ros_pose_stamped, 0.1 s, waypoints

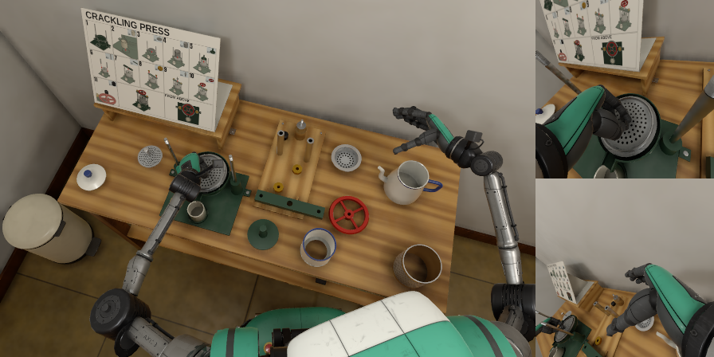R 588 -219 324, 16 89 -43, 98 -18 1, 96, tips 15 -12 123, 21 106 124, 4 106 125, -13 107 122, -28 104 102. L 598 308 109, 15 -31 -94, -90 -43 0, 0, tips 9 -40 122, 19 -43 120, 6 -44 65, -10 -41 57, -21 -41 52. Base. Camera 92 147 1202, 39 -2 -92, -5 -100 0
right_pose: {position: {x: 0.5883, y: -0.2193, z: 0.3238}, orientation: {x: -0.646, y: -0.543, z: -0.413, w: 0.341}}
right_gripper: {position: 0.0960}
right_thumb: {thumb_x: 0.0150, thumb_y: -0.0121, thumb_z: 0.1231}
right_index: {index_x: 0.0211, index_y: 0.1057, index_z: 0.1242}
right_middle: {middle_x: 0.0040, middle_y: 0.1063, middle_z: 0.1253}
right_ring: {ring_x: -0.0125, ring_y: 0.1067, ring_z: 0.1216}
right_little: {little_x: -0.0281, little_y: 0.1044, little_z: 0.1022}
left_pose: {position: {x: 0.5980, y: 0.3076, z: 0.1089}, orientation: {x: 0.831, y: -0.527, z: 0.149, w: 0.094}}
left_gripper: {position: 0.0000}
left_thumb: {thumb_x: 0.0093, thumb_y: -0.0405, thumb_z: 0.1219}
left_index: {index_x: 0.0189, index_y: -0.0434, index_z: 0.1198}
left_middle: {middle_x: 0.0061, middle_y: -0.0436, middle_z: 0.0646}
left_ring: {ring_x: -0.0095, ring_y: -0.0412, ring_z: 0.0574}
left_little: {little_x: -0.0215, little_y: -0.0409, little_z: 0.0521}
base: {forward: 0.0000, left: 0.0000, turn_left: 0.000}

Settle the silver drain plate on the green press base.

right_pose: {position: {x: 0.5890, y: -0.2177, z: 0.3237}, orientation: {x: -0.647, y: -0.543, z: -0.412, w: 0.341}}
left_pose: {position: {x: 0.5998, y: 0.3151, z: 0.1229}, orientation: {x: 0.836, y: -0.522, z: 0.145, w: 0.093}}
left_thumb: {thumb_x: 0.0174, thumb_y: -0.0571, thumb_z: 0.1161}
left_index: {index_x: 0.0193, index_y: -0.0366, index_z: 0.1169}
left_middle: {middle_x: 0.0061, middle_y: -0.0446, middle_z: 0.0633}
left_ring: {ring_x: -0.0105, ring_y: -0.0420, ring_z: 0.0557}
left_little: {little_x: -0.0213, little_y: -0.0412, little_z: 0.0512}
base: {forward: 0.0001, left: 0.0003, turn_left: 0.001}
